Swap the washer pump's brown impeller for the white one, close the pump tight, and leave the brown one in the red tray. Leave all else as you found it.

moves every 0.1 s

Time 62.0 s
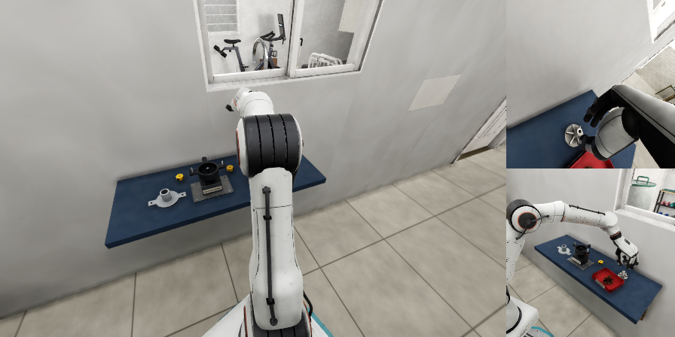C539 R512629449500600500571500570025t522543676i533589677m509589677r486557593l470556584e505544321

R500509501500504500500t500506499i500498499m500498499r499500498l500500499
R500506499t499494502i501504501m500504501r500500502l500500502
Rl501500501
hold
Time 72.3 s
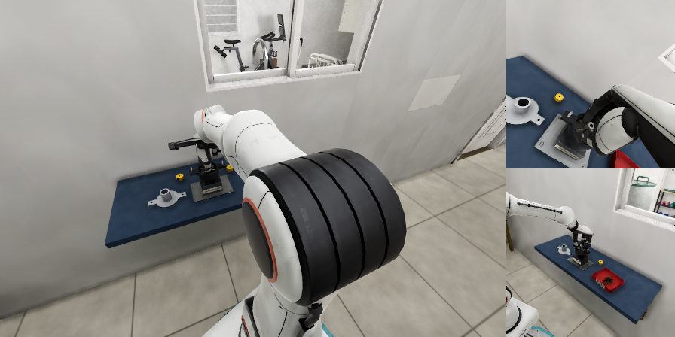C539 R454620401497600505464494593008t522554674i534584677m508583676r486561579l469560572e512532276

R499499499i499502500m500503500
Rt500497501m500503500
Rt500499500
hold
R501500500
Rm500499500
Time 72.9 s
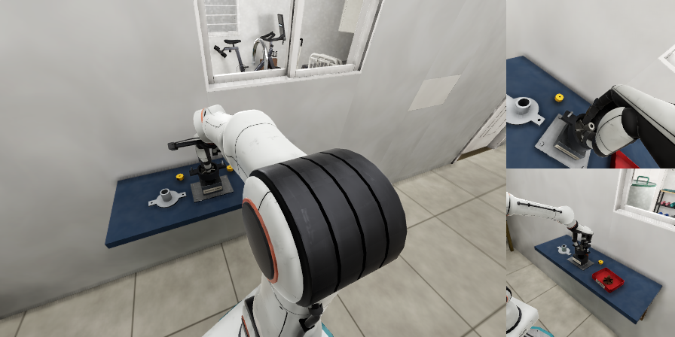C539 R454620400497600505464494593013t522551675i533585677m508586676r486561579l469560572e512532276

R500496500t500492501i501506500m500506501r501498505l500498504
R500489500t499484502i501513501m501513501
R496484498t499482502i500515501m501515501r500497509l500497508
R488484495r499499506l501499505
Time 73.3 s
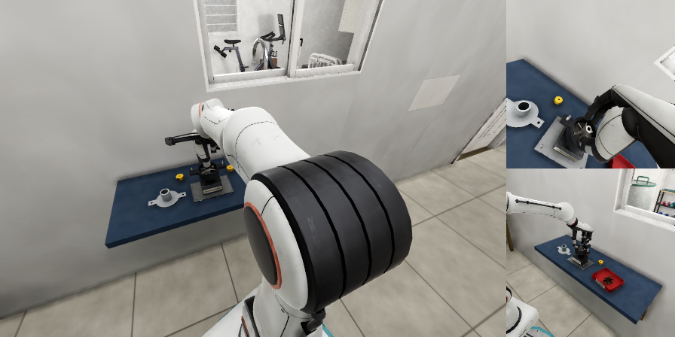C539 R452615400497600505464494593043t521535677i534599678m509600678r486558587l469556579e512532275

R475490491499500500500t500494500r499500505l501500504
R462497487498500499500r500500503l501500502
R452504484498501499500r500500503l500500502
R449508482499501499500l500500502
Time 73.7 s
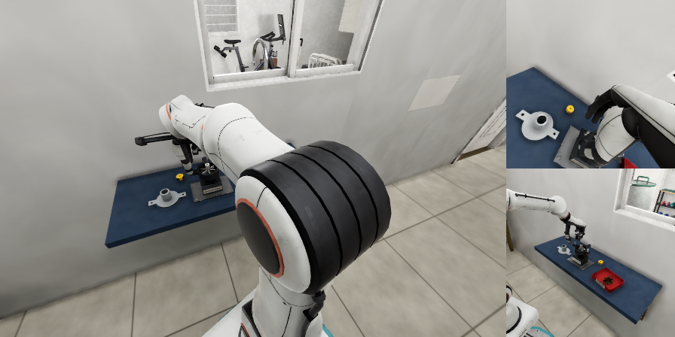C539 R435614394499600503465497594049t521532676i533602678m509602678r486558592l469557582e511532278

R450514482498500499500r500499502l500500502
R452519483498500500500
R458526485498501500500r500499501l501499501
R468529488r500500501l501499501
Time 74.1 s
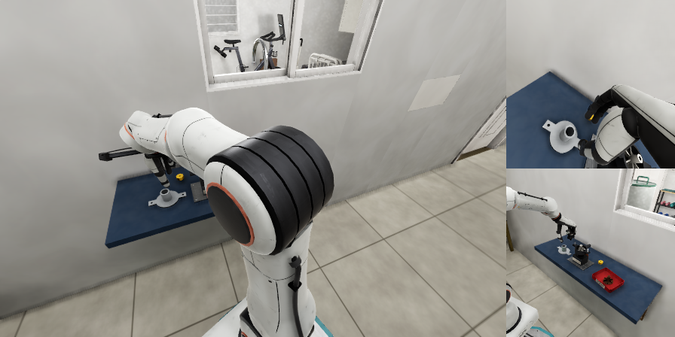C539 R415624387501600501466500594049t521531676i533602678m509602678r486557593l470556584e503533285

R481527492499500501500
R492521496
R499512499
R502505500
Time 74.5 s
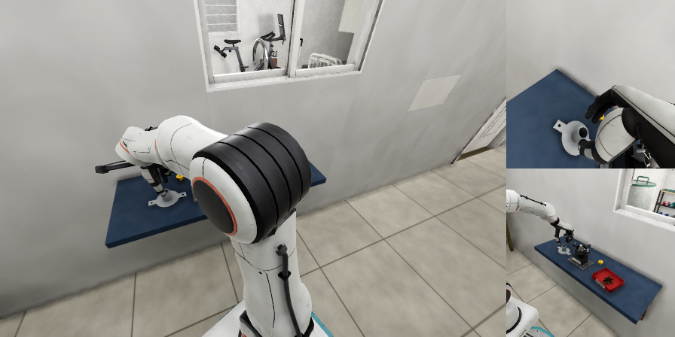C539 R412632385501600500466500594049t521531676i533602678m509602678r486557594l470555585e499534289

hold
hold
R501499500
R501502500500499500500
R501507500500498500500
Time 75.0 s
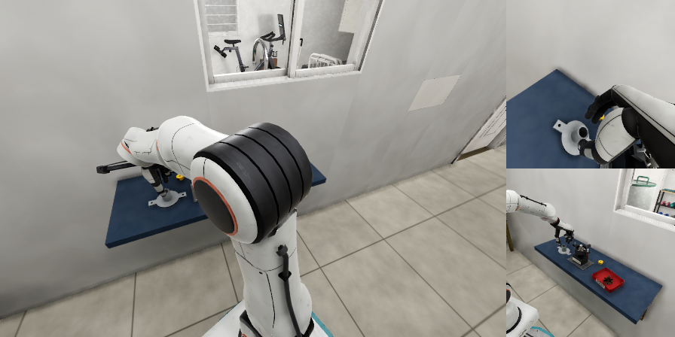C539 R412632385500600500465500594049t521531676i533602678m509602678r486557594l470555585e499534289

R502513500500498500500
R501517500500498500500
R501516499
R501513499
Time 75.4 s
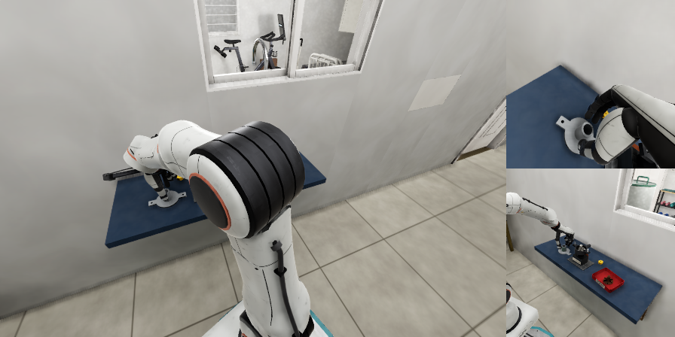C539 R412639385500600500463500593049t521531676i533602678m509602678r486557594l470555585e498534290

R501508499
R500503500
hold
hold
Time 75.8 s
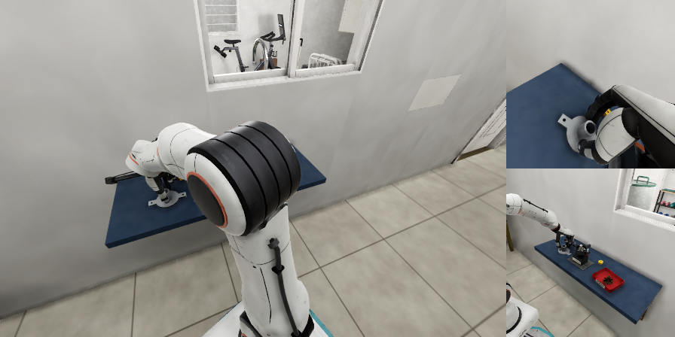C539 R412641385500600500463500593049t521531676i533602678m509602678r486557594l470555585e497534291

hold
Rt500505500i500494500m500495500
Rt500510500i500488500m500489500
Rt500511500i500487500m500488500
Rt500510500i500487499m500488500
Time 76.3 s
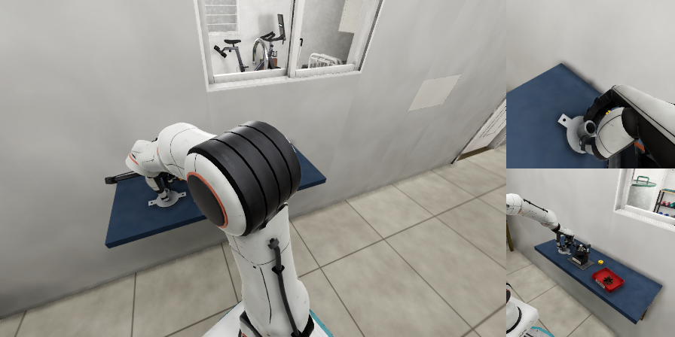C539 R412641385500600500463500593029t521540677i534590679m509591678r486557594l470555585e497534291

Rt500498500i500498499m500496500
Rt501506498i499497498m500499498r500500498l500500499
Rt502514496i499495498m500498497r500500496l501500496
Rt502519495i499492498m500495497r500500496
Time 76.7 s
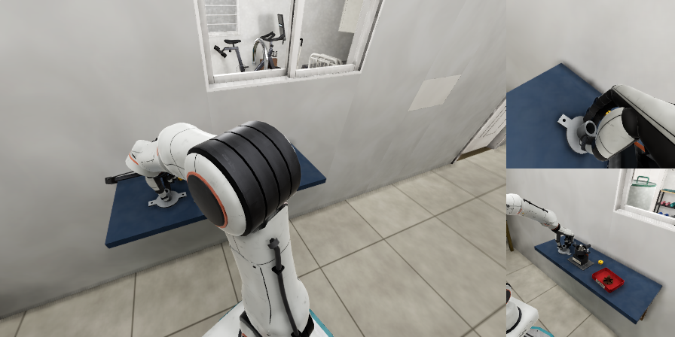C539 R412641385500600500463500593028t521541676i534590678m509590677r486557591l470556582e497534291

R501495500r500500496l501501496
R501489500i498490497m500492497r500500496l501501496
R501477500r500500496
R501465500r500501496l500501497
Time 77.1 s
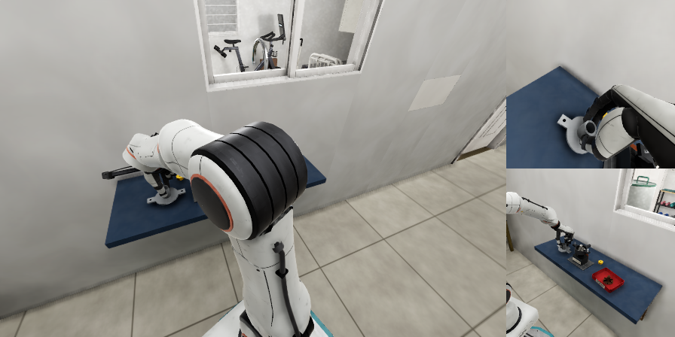C539 R412635385500600500463500593027t521541676i534589678m509590677r486557586l470557577e498534290

R503454500t502517496r499501496l500501497
R505449501
R510449503m499493498r499501496l500501497
R516451506
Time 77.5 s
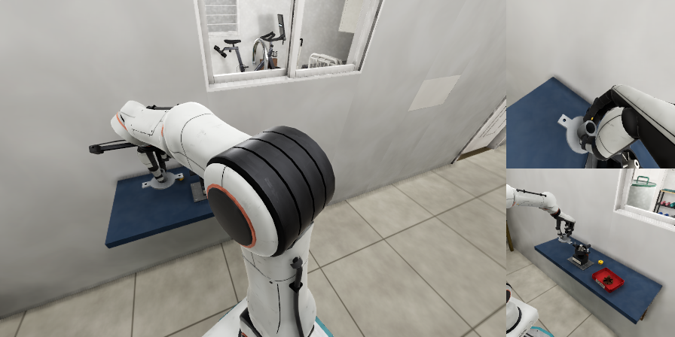C539 R415613386500600500463500593027t521541676i534589678m509590677r486558582l469558574e503533285

R524454509
R531461512r500502499l500501499
R539469515500501500500
R544478517
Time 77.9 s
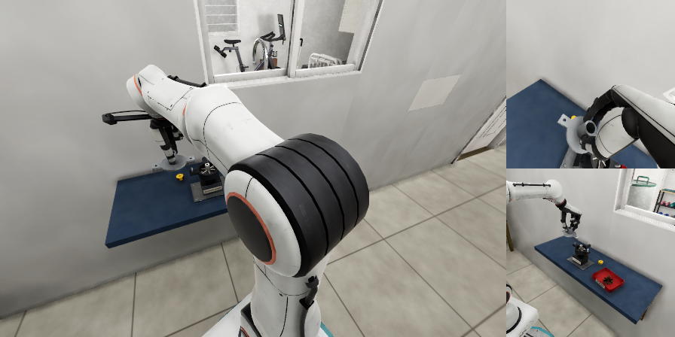C539 R429598392499600500463500593027t521541676i533589678m508590677r486560580l469559573e508532281

R546489517r500502499
R548499518500500499500
R545509517
R538517514
